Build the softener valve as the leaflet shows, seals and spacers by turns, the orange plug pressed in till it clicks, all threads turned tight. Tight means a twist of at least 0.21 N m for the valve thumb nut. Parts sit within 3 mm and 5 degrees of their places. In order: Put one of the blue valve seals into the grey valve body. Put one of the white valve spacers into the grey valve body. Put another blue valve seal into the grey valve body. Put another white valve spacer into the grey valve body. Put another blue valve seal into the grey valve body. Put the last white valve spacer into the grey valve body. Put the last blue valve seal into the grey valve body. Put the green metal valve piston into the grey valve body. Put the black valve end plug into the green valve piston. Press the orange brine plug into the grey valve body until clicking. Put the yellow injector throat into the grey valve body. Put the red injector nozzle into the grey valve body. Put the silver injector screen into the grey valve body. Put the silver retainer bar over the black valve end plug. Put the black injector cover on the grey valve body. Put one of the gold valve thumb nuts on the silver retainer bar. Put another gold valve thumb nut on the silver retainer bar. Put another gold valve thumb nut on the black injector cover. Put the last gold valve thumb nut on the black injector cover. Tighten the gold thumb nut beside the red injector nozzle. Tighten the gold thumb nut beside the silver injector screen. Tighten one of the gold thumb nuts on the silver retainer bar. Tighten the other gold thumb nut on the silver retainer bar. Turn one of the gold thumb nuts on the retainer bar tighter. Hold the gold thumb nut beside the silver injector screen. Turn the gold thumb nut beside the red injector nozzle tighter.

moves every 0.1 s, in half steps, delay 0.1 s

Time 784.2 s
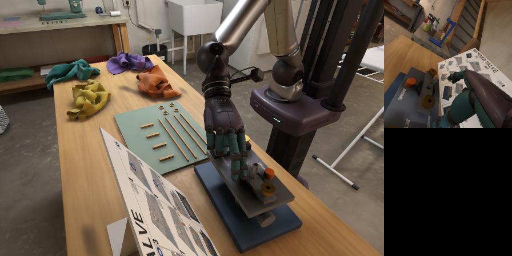C536 R524587336504595470513469406096t516493624i524605624m506606625r490540566l478539560e560510444

R460498534t499493498
R465498543t496489497
R475496545t496482495
R485496537t497475493
Rt502480493
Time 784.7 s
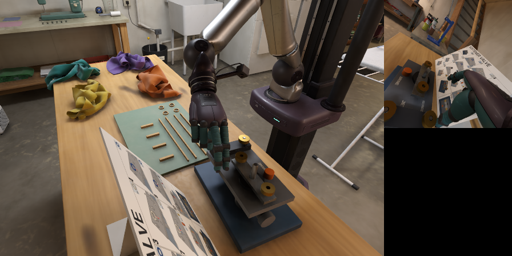C536 R517587342504595469513469406096t513491624i524605624m506606625r490540566l478539560e558510447

Rt500497499
R501500503t501505502
Rt501507503
R503498504
R514500503
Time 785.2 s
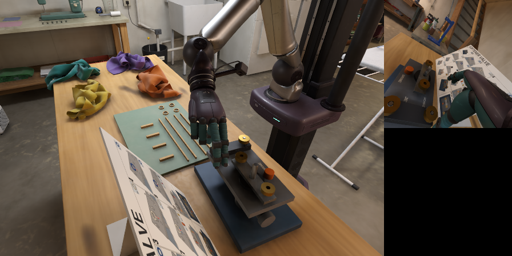C536 R517586344504595469513469406096t515487623i524605624m506606625r490540566l478539560e558510448

R529502501
R542500492
R545498482
R544498471t503503501
R537498463t506508503
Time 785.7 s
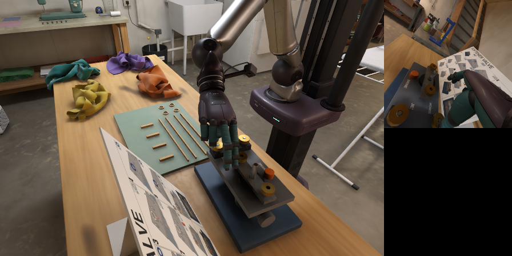C536 R522587343504595470513469406096t511481620i524605624m506606625r490540566l478539560e561509448

R521498463t505514506
R497500470t501516506
R477500488t500510503
R466498505t499501500
R460496522t498496499
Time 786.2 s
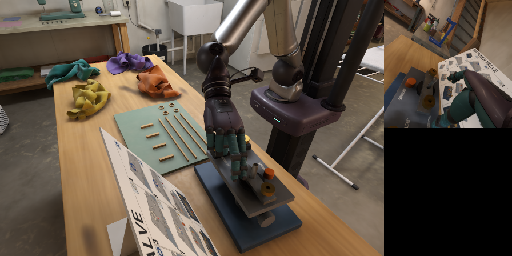C536 R524587336504595470513469406096t518493625i524605624m506606625r490540566l478539560e560510444

R461498532t497494498
R466498541t494489497
R480498544t493482495
R499500538t495475493
R522500523t502479493
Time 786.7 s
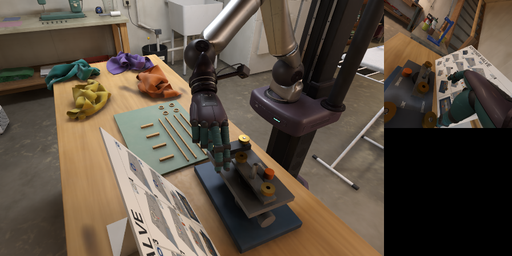C536 R517587341504595469513469406092t511499625i524605624m506606625r490540566l478539560e558510447

R535498502t502496498
R538498488t502504502
R538498479t502507503
R534498477t502507503
R531498496t505512505
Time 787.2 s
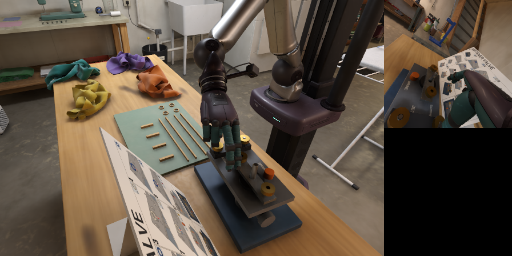C536 R523587342504595470513469406096t511478619i524605624m506606625r490540566l478539560e561509448

R529496514t507515506
R519496521t506517507
Rt501506502
Rt499498499
hold
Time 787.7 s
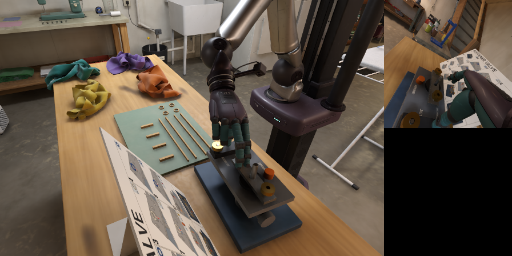C536 R528586343504595469513469406096t517492624i524605624m506606625r490540566l478539560e564507450

Rt499496499
hold
hold
R504488493
R505478480
R508478462
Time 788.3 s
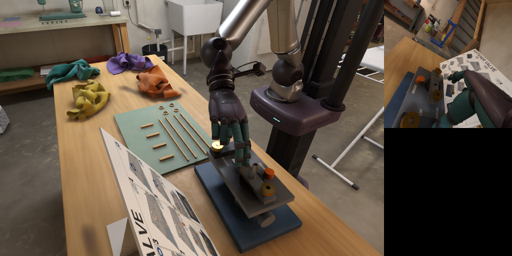C536 R528586343504595469513469406096t515488623i524605624m506606625r490540566l478539560e564507450

R509488451
R507504454
R506516467
R504516484
hold
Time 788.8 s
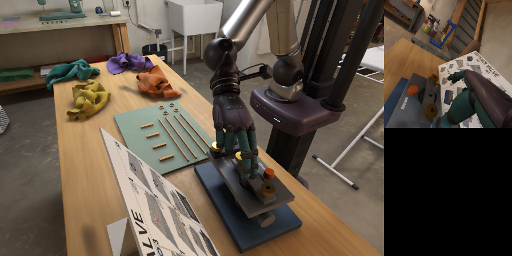C536 R529585334504595470513469406096t515488623i524605624m506606625r490540566l478539560e562509445

hold
hold
hold
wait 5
R514498503
R529498501
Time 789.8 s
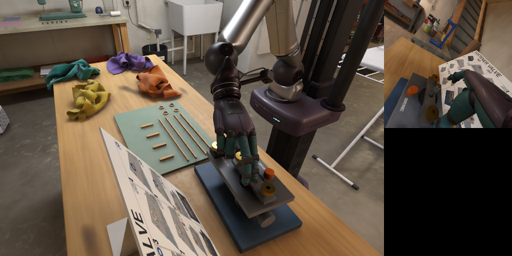C536 R529586333504595469513469406096t515488623i524605624m506606625r490540566l478539560e561509444

R542498492
R545500482
R544500471
R536500464t505508503
R519498463t505514506
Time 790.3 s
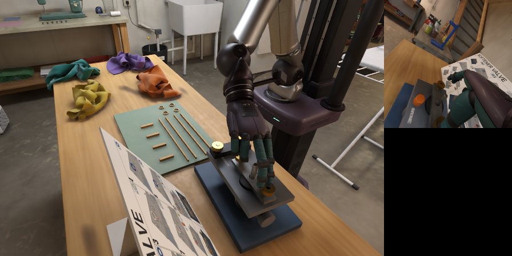C536 R537586330504595470513470406096t515476618i524605624m506606625r490540566l478539560e563508443

R497500470t500515505
R477498488t498510503e490508484
R465498507t498501500
R460496522t498496499
R460498534t497493498
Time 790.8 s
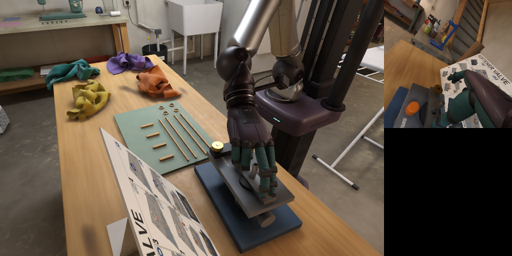C536 R535586326504595469513469406095t519496625i524605624m506606625r490540566l478539560e562510439

R466500541t494488497
R480500544t493481495
R504502536t497476493
R527500518t501483494
R537498498t502498499
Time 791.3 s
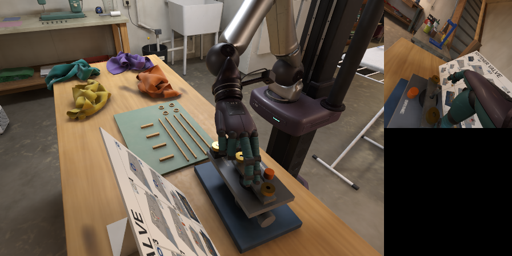C536 R530586332504595469513469406096t513486622i524605624m506606625r490540566l478539560e561509443

R541498485t502505502
R539498472t502507503
R533498465t503511505
R518498464t503515506
R497500471t499516506
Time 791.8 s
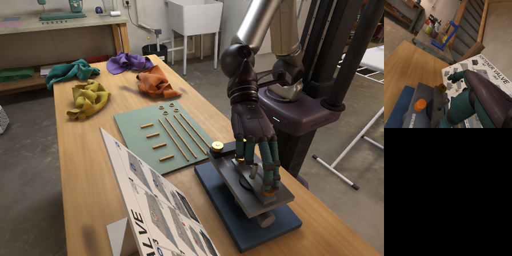C536 R539586328504595470513469406096t518481620i524605624m506606625r490540566l478539560e564508442

R476500490t498510503
R465498507t499500500
R460496522t499496499
R461498532t499493498
R468498540t496488496
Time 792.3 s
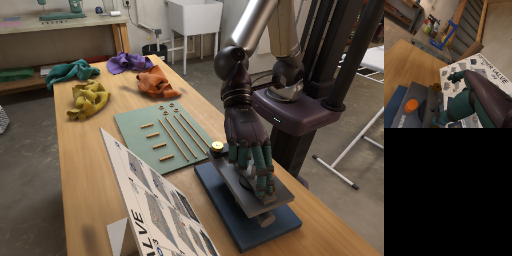C536 R534586326504595469513469406091t519500626i524605624m506606625r490540566l478539560e561510440

R480498544t494482495
R502500537t497475493
R525500522t502480494
R538498497t502496499
R542500483t502504502
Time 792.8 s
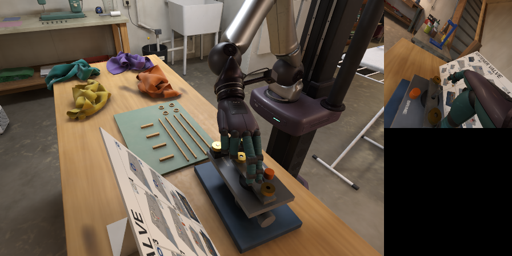C536 R532586333504595469513469406096t513480620i524605624m506606625r490540566l478539560e562509444

R539500472t502507503
R532498467t502510504
R518498464t502515506
R497498471t499516506
R476498490t498511503
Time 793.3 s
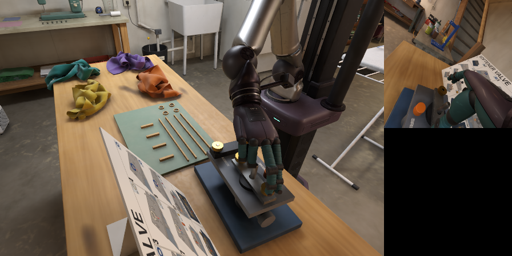C536 R539586326504595470513469406096t517487623i524605624m506606625r490540566l478539560e563509441

R465498507t499501500
R460496522t499496499
R461498532t498493498
R466500541t495488497
R480500544t493481495
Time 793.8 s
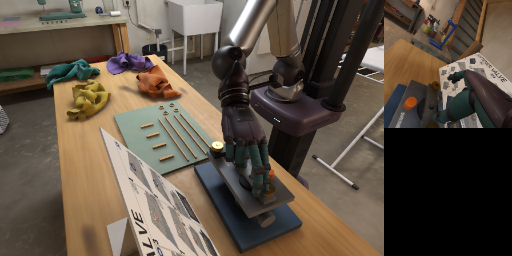C536 R532586327504595469513469406086t519504627i524605624m506606625r490540566l478539560e561510441

R502500537t496475493
R526500520t502480493
R537498498t502496499
R542500483t502504502e517494488
R539498472t502507503e514498482
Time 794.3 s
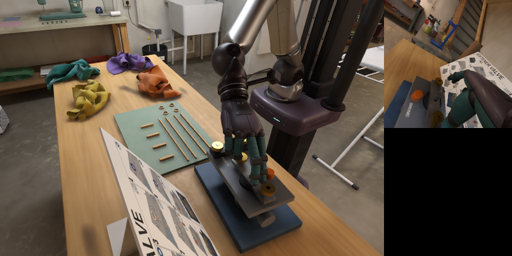C536 R534586332504595469513469406096t513480620i524605624m506606625r490540566l478539560e562509444

R532498467t503510504e507504477
R517498466t503515506
R496500473t499516506
R477498488t498510503
R466498505t498502501
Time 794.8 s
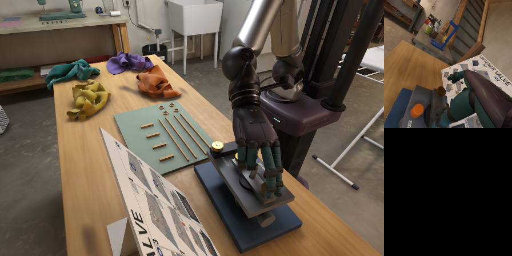C536 R538587325504595470513469406096t516491624i524605624m506606625r490540566l478539560e563509440

R460496522t499496499
R460498534t499494498
R466498541t496489496
R475498545t495482495
R488498537t499476494
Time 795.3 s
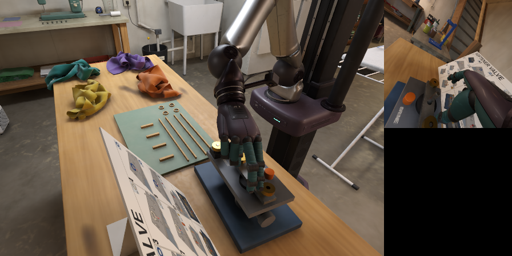C536 R530586330504595469513469406090t512501625i524605624m506606625r490540566l478539560e561510441

R500498518t501485495
Rt501499500
Rt501505502
Rt501507503
R503498504
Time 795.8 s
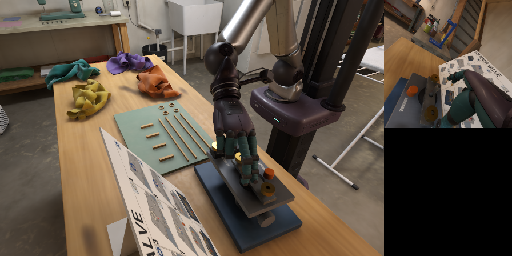C536 R529586333504595469513469406096t514484621i524605624m506606625r490540566l478539560e561509444

R514498503
R529498501
R541498494
R547500483
R544500471t504503501
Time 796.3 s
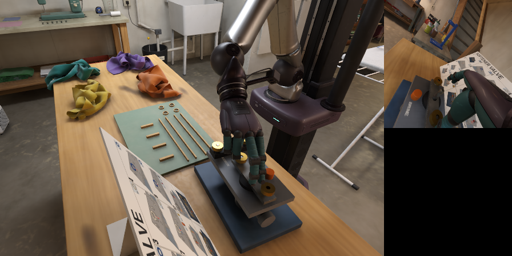C536 R534586332504595469513469406096t510484621i524605624m506606625r490540566l478539560e563509444

R537500463t507508503
R519498463t507514506
R497498471t500513504
R476498490t499505502
R465498507t498499500
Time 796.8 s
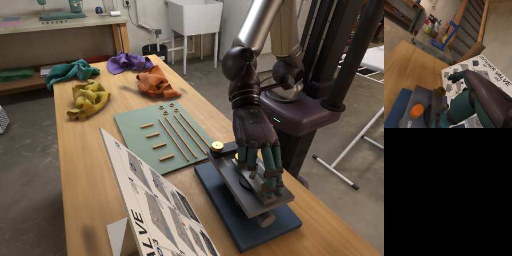C536 R538586325504595470513470406096t518491624i524605624m506606625r490540566l478539560e563509440

R460498522t498496499
R460498534t496494498
R468498540t493489496
R478500543t491482495
R499502538t493474493
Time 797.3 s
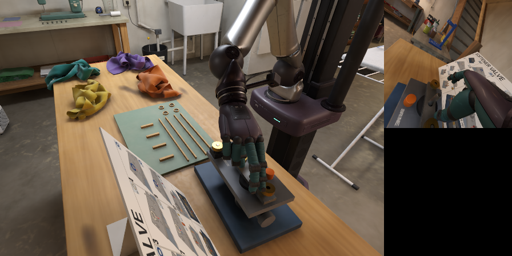C536 R531586329504595469513468406084t516507627i524605624m506606625r490540566l478539560e561510442

R523502525t500474492
R538498499t502493497
R544498484t503504502
R539500472t503507503
R532498467t503510504
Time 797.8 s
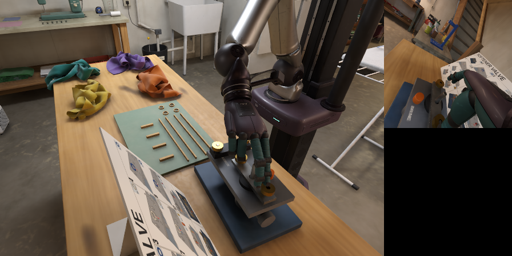C536 R536586331504595469513469406096t512478619i524605624m506606625r490540566l478539560e563508444

R515498465t503514506
R497500471t500516506
R477498488t498510503
R465498507t499502501
R460496522t499497499
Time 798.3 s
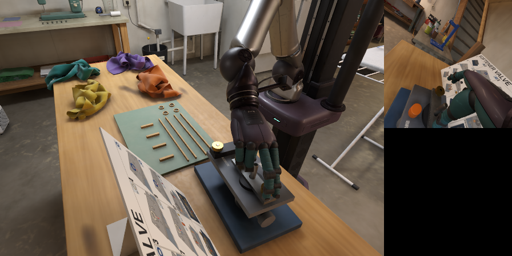C536 R537586325504595470513469406096t516492624i524605624m506606625r490540566l478539560e562510440

R459498533t498494498
R468500540t496489497
R480500544t493482495
R502500537t494475493
R525500522t502477493
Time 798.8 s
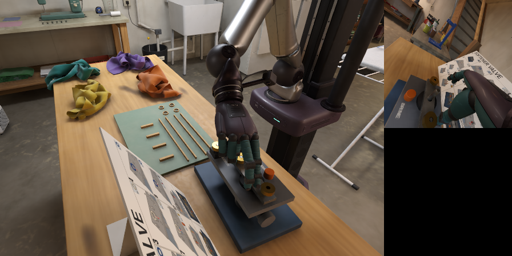C536 R530586331504595469513469406096t511494624i524605624m506606625r490540566l478539560e560510443

R538498499t502492497
R542498483t502503501e517494488
R539498472t502507503e513498479
R532498467t502510504
R515498465t502515506
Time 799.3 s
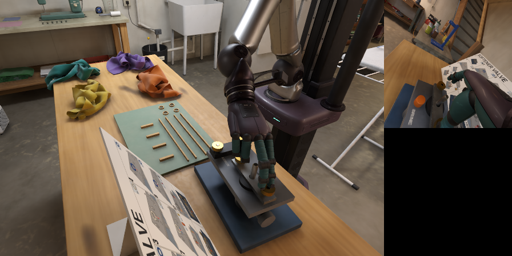C536 R538586330504595470513469406096t515476618i524605624m506606625r490540566l478539560e564508443

R496500473t499515505
R476500490t498509503
R466498505t499501500
R460496522t499496499
R461498532t499493498
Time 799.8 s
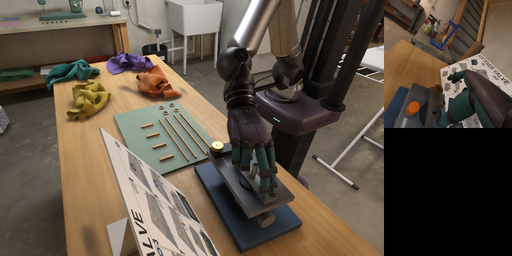C536 R535586326504595469513469406095t518496625i524605624m506606625r490540566l478539560e562510440

R468498540t496488497
R481498542t495482495
R502498537t496475493
R525500522t502479493
R538498499t502493498
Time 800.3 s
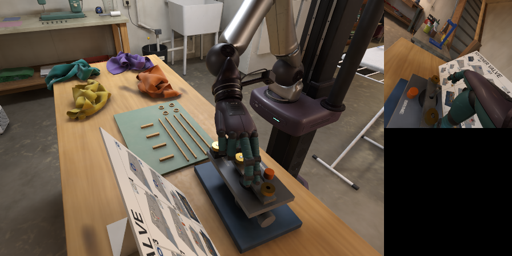C536 R531586333504595469513469406096t513485622i524605624m506606625r490540566l478539560e561509444

R544500484t502504502
R540498473t502508503
R532498467t502510504
R515498465t502514506
R494500472t499514505
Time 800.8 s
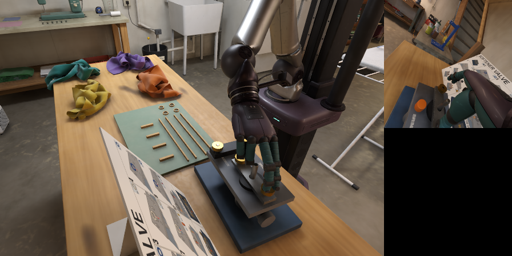C536 R539586329504595470513469406096t517479619i524605624m506606625r490540566l478539560e564508442

R476500490t498508502
R465498507t499499500
R460496522t499496499
R459498533t498494498
R465496543t495489497
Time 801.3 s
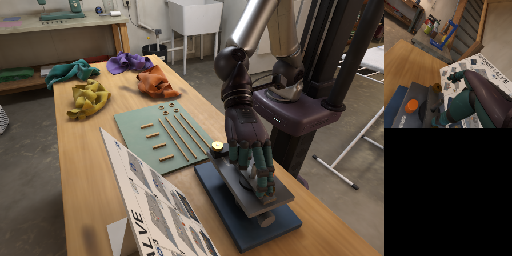C536 R534586326504595469513469406092t520499626i524605624m506606625r490540566l478539560e561510440

R474496547t493482495
R485496537t495474493
Rt501480493
R502498505t502498499
Rt502505502
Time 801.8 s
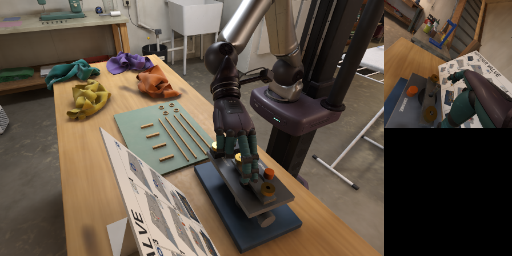C536 R529586333504595469513469406096t513482620i524605624m506606625r490540566l478539560e561509444

hold
Rt501504502
hold
hold
hold
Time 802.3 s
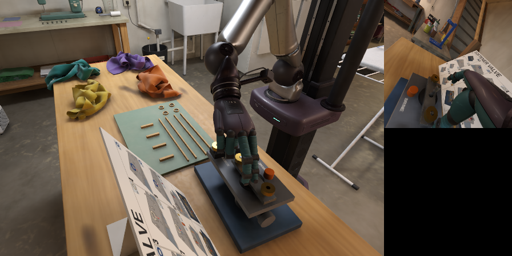C536 R529586333504595469513469406096t515487623i524605624m506606625r490540566l478539560e561509444

R513500502
R526500502
R538500497
R541500490
R540500478
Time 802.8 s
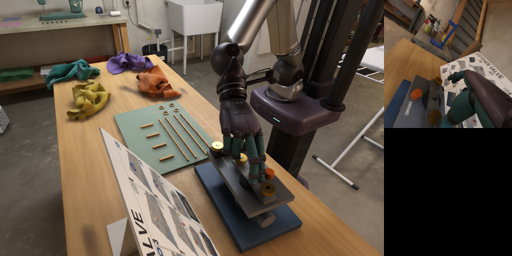C536 R533586333504595469513469406096t512484621i524605624m506606625r490540566l478539560e562509444

R539498475t505506503
R534498495t506511505
R524496519t504515506
R511496526t501511504
R506496519t499501500
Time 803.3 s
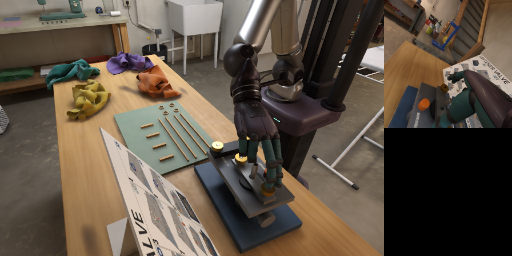C536 R540586332504595470513469406096t517490624i524605624m506606625r490540566l478539560e565507444

Rt498497499
hold
hold
hold
R502476496500494500500
R503456486500488500500
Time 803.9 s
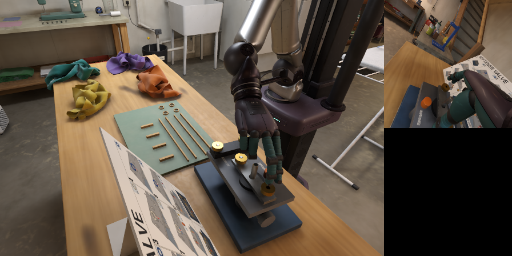C536 R541586333504595469513469406096t515488623i524605624m506606625r490540566l478539560e566507446

R507440456500472500500
R509442429500458500500e457534438
R511458407500448500500e438556410
R513480403500446500500
R512518423500450500500
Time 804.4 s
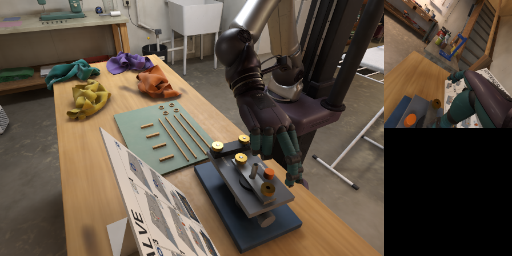C536 R542576324510595471531469410096t515488623i524605624m506606625r490540566l478539560e560512437

R508546448498456499500
R504558475498472499500
R502552492498486499500
R502532501
hold
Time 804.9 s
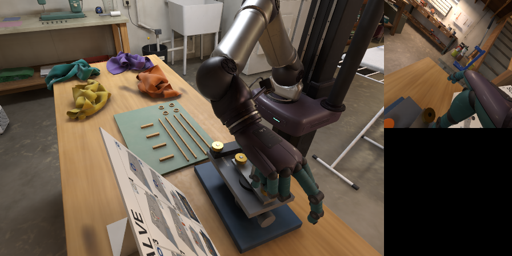C536 R544584310519595476558469425096t515488623i524605624m506606625r490540566l478539560e549526421

hold
R501500503
hold
R503498504
R512500511
